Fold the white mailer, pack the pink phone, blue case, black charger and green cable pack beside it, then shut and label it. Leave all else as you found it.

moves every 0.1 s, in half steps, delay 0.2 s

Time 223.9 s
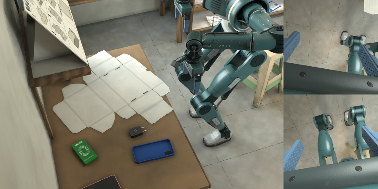C548 R543762603500600499473501596110e506721667 L547768509501600501472500596110e621705500

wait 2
L501500498500498500500
L504500495502496501500
L507500492502494501500
L510502491503492503500e515512499
L512504489504488501500e520514498
L513504488506486502500e518520498
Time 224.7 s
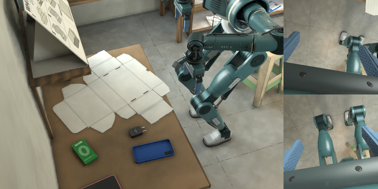C548 R543762603500600499473501596110e506721668 L548768508500600502469499595110e622706499

L513506488508486503500e522526497
L512508491509486503500e522532497
L512512496509484503500e522538497
L509514499512484502500e516540497
L503516503514486503500e514548496
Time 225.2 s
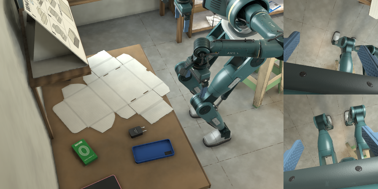C548 R543762603500600499473501596110e506721668 L551770505497600508457491590110e627712499

L499518508514486503500
L493520514514488503500e501554498
Re499500502 L488520523516490501500e492556497
L481520531516494501500e480556497
L470514536514498503500e471556498
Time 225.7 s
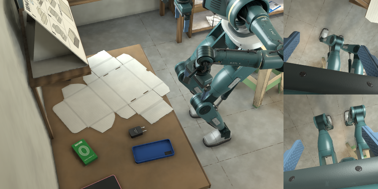C548 R543762603500600499473501596110e506721668 L551775508493598521446479581110e630726498

L466514543515500501500e460552499
L459508549513502500500e451546500
L454502554511506500500e441538500
L452496558509510499500e438530502
L452490559504512499500e431520503
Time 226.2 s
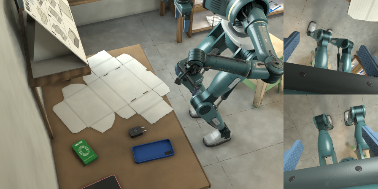C548 R543762603500600499473501596110e506721667 L542778519492594533446468578110e621740498

L452484559500512500500e430512505
L452480559496514499500e425504508
L456476559494514498500e425492510
L460472554492514499500e428484511
L463468551487514500500e430478514
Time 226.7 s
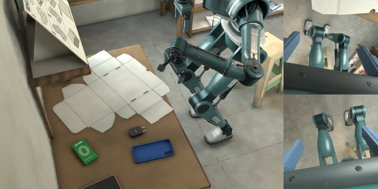C548 R543762603500600499473501596110e506720667 L529774535498594535455468583110e602745499

L467468546485512499500e433470515
L471468541485512499500e439466517
L475468536483510500500e448462516
L479470531482508502500e454458516
L482472528482508502500e461460516
